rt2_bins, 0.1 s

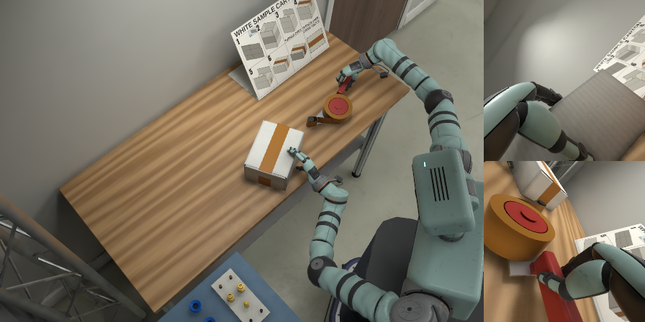R 465 -629 57, 20 8 -98, 81 54 22, 1, tips 38 30 101, 17 49 107, 4 39 102. L 535 -233 66, 81 -38 -45, -41 19 -89, 78, tips 13 6 105, 18 -84 106, 3 -84 105. Base. Camera 387 535 1419, 21 -45 -87, -93 -36 -4

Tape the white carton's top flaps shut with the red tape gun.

0 128 127 123 134 126 129 255 128 128 128 128 128 128 128 128 128 128 128 128 128 128 128 56 128 128 128 128 128 128 128 128 128 128 128 128
